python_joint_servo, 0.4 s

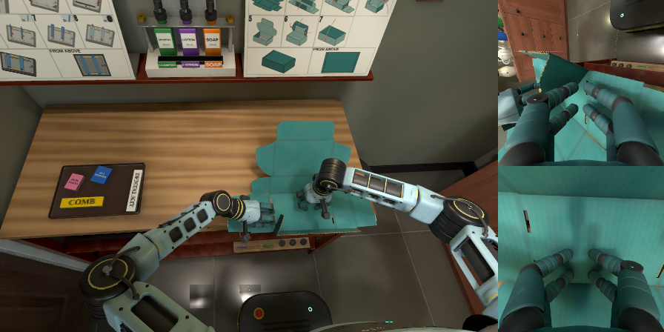R joints 65 18 -84 84 -114 86 153, 467 -32 796, 0 -1 -100, -3 100 -1, 20, tips 19 -19 130, 19 17 130, -19 18 130, -19 -19 130. L joints 66 61 -98 103 125 -40 -79, 416 117 812, -2 -75 -67, 1 67 -75, 5, tips 18 10 131, 19 -11 131, -19 -12 131, -19 11 131. Torso joints 676. Base. Camera 170 249 1637, 47 -9 -88, -7 -100 6
right.servo_j([1.128, 0.320, -1.459, 1.465, -1.992, 1.497, 2.674])
right.gripper.move(0.020)
right.move_thumb(0.019, -0.019, 0.130)
right.move_index(0.019, 0.017, 0.130)
right.move_middle(-0.019, 0.018, 0.130)
right.move_ring(-0.019, -0.019, 0.130)
left.servo_j([1.157, 1.058, -1.712, 1.789, 2.180, -0.699, -1.380])
left.gripper.move(0.005)
left.move_thumb(0.018, 0.010, 0.131)
left.move_index(0.019, -0.011, 0.131)
left.move_middle(-0.019, -0.012, 0.131)
left.move_ring(-0.019, 0.011, 0.131)
torso.move(0.676)
base.move(0.000, 0.000, 0.000)

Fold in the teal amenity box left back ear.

right.servo_j([1.117, 0.322, -1.463, 1.453, -1.993, 1.482, 2.662])
right.gripper.move(0.028)
right.move_thumb(0.019, -0.022, 0.131)
right.move_index(0.019, 0.022, 0.131)
right.move_middle(-0.019, 0.021, 0.131)
right.move_ring(-0.019, -0.021, 0.131)
left.servo_j([0.958, 0.878, -1.373, 1.110, 2.547, -1.106, -1.826])
left.move_thumb(0.018, 0.011, 0.131)
left.move_index(0.019, -0.012, 0.131)
